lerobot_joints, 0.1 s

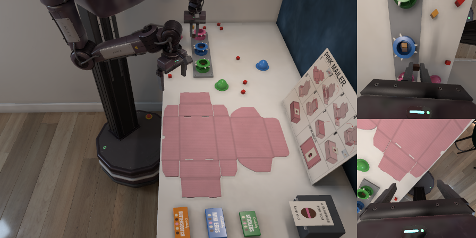R joints 3 -3 -36 110 -1 -113 37, 376 2 984, 0 0 -100, 0 -100 0, 110. L joints 59 115 -124 129 -29 -22 -140, 116 410 896, 0 -1 -100, -73 -68 0, 17. Torso joints 865. Base. Camera 981 -566 1698, -47 46 -75, 71 71 -1
{"right_j1.pos": 2.9, "right_j2.pos": -2.7, "right_j3.pos": -36.0, "right_j4.pos": 109.5, "right_j5.pos": -1.2, "right_j6.pos": -113.5, "right_j7.pos": 37.1, "right_grip.pos": 100, "left_j1.pos": 58.7, "left_j2.pos": 114.7, "left_j3.pos": -123.6, "left_j4.pos": 129.1, "left_j5.pos": -29.1, "left_j6.pos": -21.9, "left_j7.pos": -140.0, "left_grip.pos": 16, "t1.pos": 865.4, "forward.pos": 0.0, "left.pos": 0.0, "turn_left.pos": 0.0}

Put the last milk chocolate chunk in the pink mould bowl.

{"right_j1.pos": 2.9, "right_j2.pos": -2.7, "right_j3.pos": -36.0, "right_j4.pos": 109.5, "right_j5.pos": -1.2, "right_j6.pos": -113.5, "right_j7.pos": 37.1, "right_grip.pos": 100, "left_j1.pos": 58.3, "left_j2.pos": 119.4, "left_j3.pos": -123.7, "left_j4.pos": 124.4, "left_j5.pos": -28.1, "left_j6.pos": -15.8, "left_j7.pos": -144.6, "left_grip.pos": 14, "t1.pos": 865.5, "forward.pos": 0.1, "left.pos": 0.0, "turn_left.pos": 0.0}
